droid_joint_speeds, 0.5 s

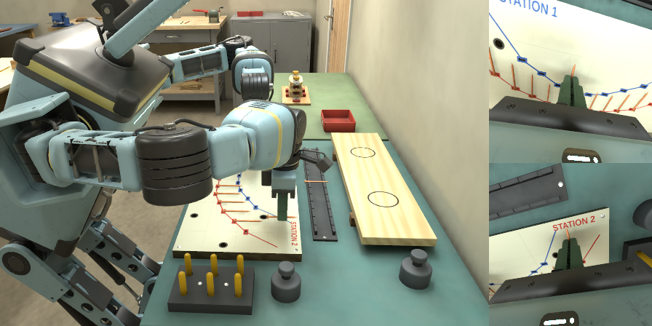R joints 134 36 -105 104 -80 81 -114, 503 -157 904, 0 0 -100, 1 -100 0, 3. L joints 128 33 -96 117 95 -86 84, 431 109 903, 0 0 -100, 1 -100 0, 3. Torso joints 364. Base. Camera 492 -904 1406, -8 89 -45, 100 8 -2

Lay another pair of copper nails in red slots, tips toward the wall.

[-0.03, 0.16, -0.04, 0.36, -0.11, -0.06, 0.21, 1.00, -0.06, 0.04, -0.02, 0.42, -0.10, 0.05, 0.38, 1.00, 0.008, 0.000, 0.000, 0.000]
